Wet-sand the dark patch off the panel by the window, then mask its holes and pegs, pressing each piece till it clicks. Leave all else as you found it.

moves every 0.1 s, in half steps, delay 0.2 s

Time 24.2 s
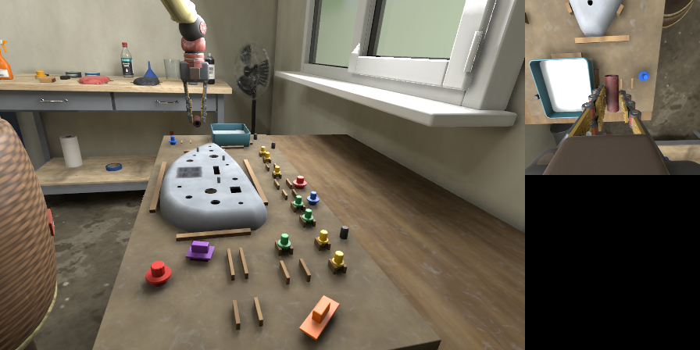C523 R448553503500600500403499477027e413428422

R582510516
R558518509
R529534502
R510546500
R499546494
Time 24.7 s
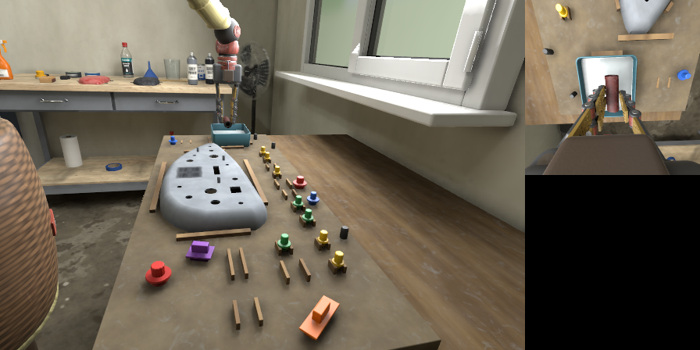C523 R470556508499600499403499476027e424441425

R498536492
R499520494
R498508500
hold
R498496500
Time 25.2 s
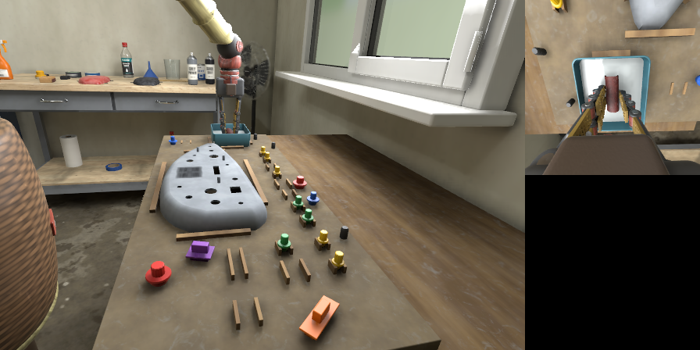C523 R470566507500600500403500476028e425446426

hold
hold
R498482500
R498468502
R500458500
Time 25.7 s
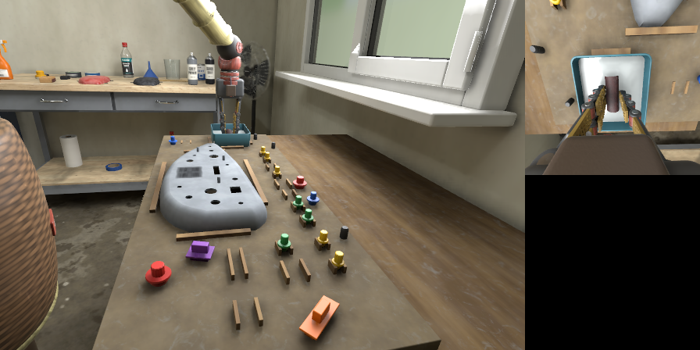C523 R470566508500600500403500476028e424446426

R500456492
R500452490
R500448490
R497448480
R497450460
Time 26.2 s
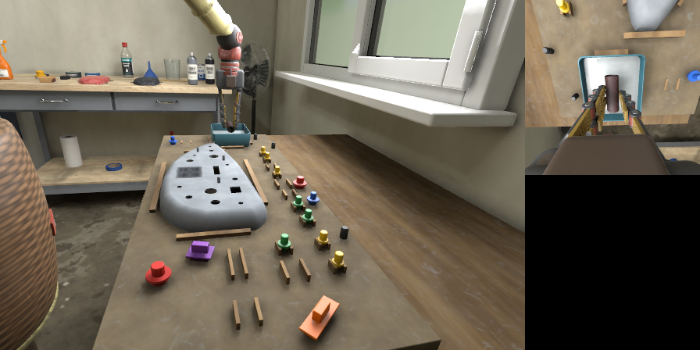C523 R470556508500600500403500476027e423439424

R495456425
R492464393
R489476371
R489482365
R489492363
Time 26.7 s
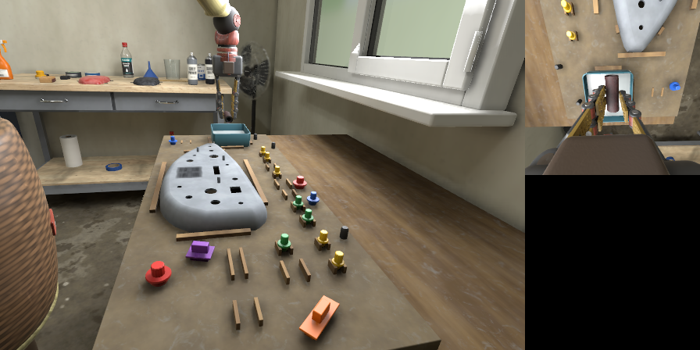C523 R469547491500600501403500476027e421420411

R489496365
R489498365
R491498363
R491498363
R491498363
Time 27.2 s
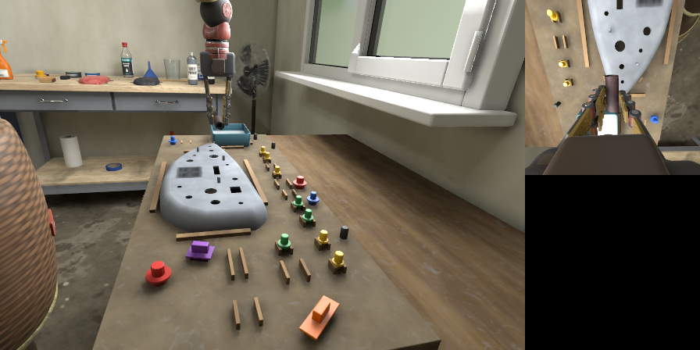C523 R467545458500600501403500476027e418404392

R489496363
R489496363
R489498363
R491498364
R493498370
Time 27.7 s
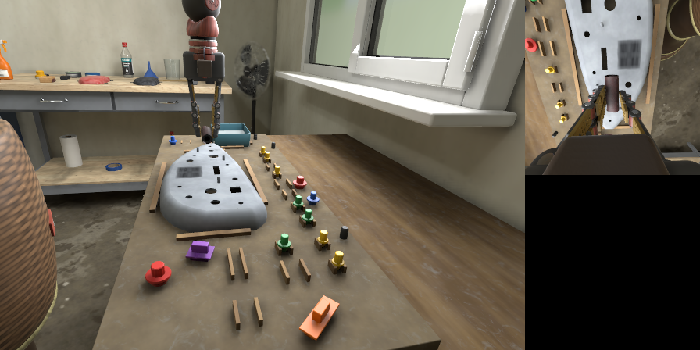C523 R464545423500600501403500477027e415395374

R493496381
R493498405
R497496433
R498498466
hold
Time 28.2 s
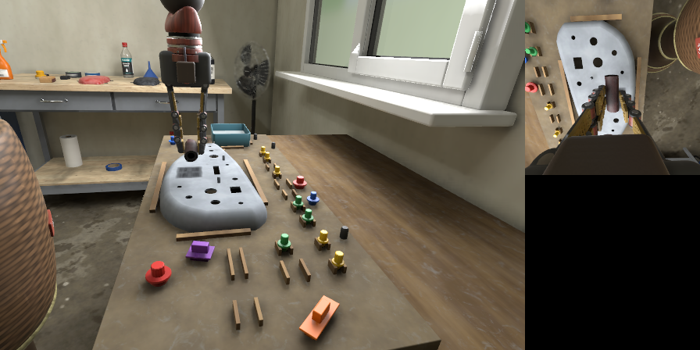C523 R462545395500600501403500477027e412390361

R500498498
hold
R500496498
hold
hold
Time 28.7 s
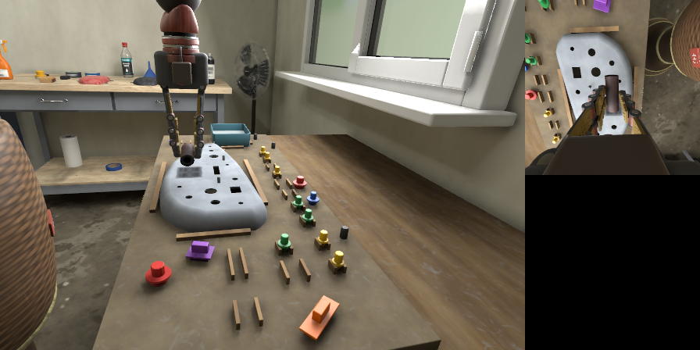C523 R462546392500600500403500476027e412390360

hold
hold
hold
R500498498
hold
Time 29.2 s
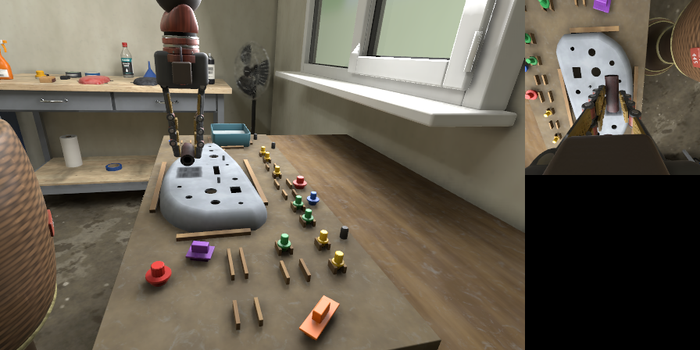C523 R462546392500600500403500476027e412390360

hold
hold
R505496523
R511498549
R516502570
